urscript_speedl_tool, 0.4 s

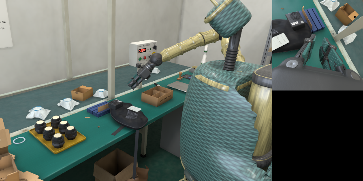R -3 542 1422, -66 75 -10, -15 0 99, 22. Base. Camera 1462, 2 38 93, 100 -4 0

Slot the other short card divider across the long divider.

speedl(in_tool([0.150, -0.079, 0.135, 0.46, 0.00, -0.49]), a=5)
rq_move(205)
set_base([0.000, 0.000, 0.000])
